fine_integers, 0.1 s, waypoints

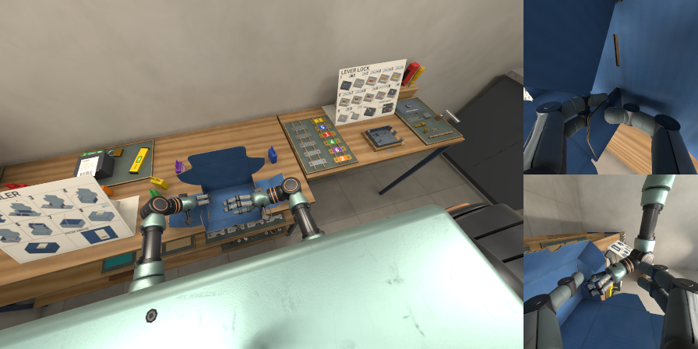R 362 31 141, 1 97 -25, -4 25 97, 76, tips 0 -47 145, 12 46 146, -12 46 146. L 482 145 23, 31 -58 -75, 19 82 -54, 0, tips 0 2 116, 12 -10 131, -12 -11 130. Base. Camera 116 -17 771, 50 -13 -86, -26 -97 0
36216,3122,14094,-401,24513,19025,7611,0,-4738,14507,1151,4587,14609,-1151,4578,14597,48163,14520,2341,1276,26426,-8467,0,0,187,11649,1151,-1012,13104,-1151,-1087,12954,0,0,0

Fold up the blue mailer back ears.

35808,3925,13564,41,23991,20129,7573,0,-4755,14523,1152,4618,14661,-1151,4609,14650,48028,14444,1834,1311,26614,-8398,0,0,545,13115,1151,998,10722,-1151,714,11533,2,51,0
